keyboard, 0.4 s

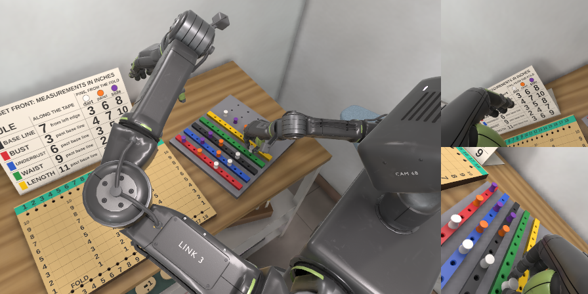R 169 921 677, -1 100 1, -73 -1 68, 1, tips 15 35 124, 16 57 125, 7 45 63, -10 42 57, -22 40 52. L -92 558 581, 0 100 0, 74 0 -67, 96, tips 15 12 123, 21 -106 124, 4 -106 125, -13 -107 122, -28 -104 102. Base. Camera 988, 6 81 59, 100 -7 0

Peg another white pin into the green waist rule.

R> f4 s1 x1
